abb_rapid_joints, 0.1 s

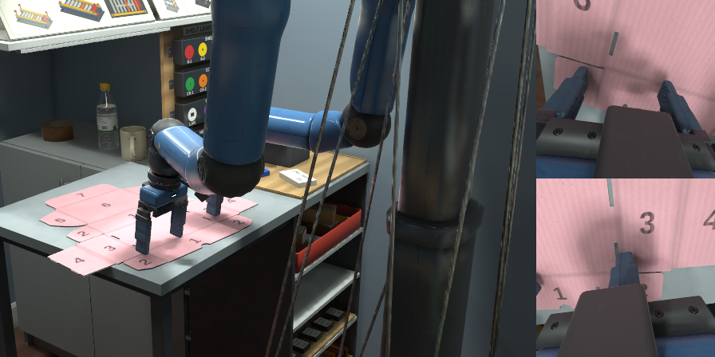R joints -5 -1 92 -1 -83 6, 455 -186 26, 14 0 -99, -1 -100 0, 0. L joints -32 7 82 -5 -83 32, 448 5 26, 14 1 -99, 0 -100 -1, 94. Torso joints 838. Base. Camera -444 995 627, 51 -79 -33, -84 -54 2
T_ROB_R: MoveAbsJ [-4.9,-1.5,92.4,-0.8,-82.7,5.8], vmax, fine, tool0;
T_ROB_R: g_MoveTo 0.0;
T_ROB_L: MoveAbsJ [-32.2,7.3,82.0,-4.6,-82.7,32.3], vmax, fine, tool0;
T_ROB_L: g_MoveTo 94.0;
Set_torso [837.8];
Set_base [0.0,0.0,0.0];

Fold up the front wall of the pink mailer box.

T_ROB_R: MoveAbsJ [-2.1,5.5,84.6,-0.9,-81.9,6.6], vmax, fine, tool0;
T_ROB_L: MoveAbsJ [-31.6,14.9,72.4,-4.3,-80.4,29.4], vmax, fine, tool0;
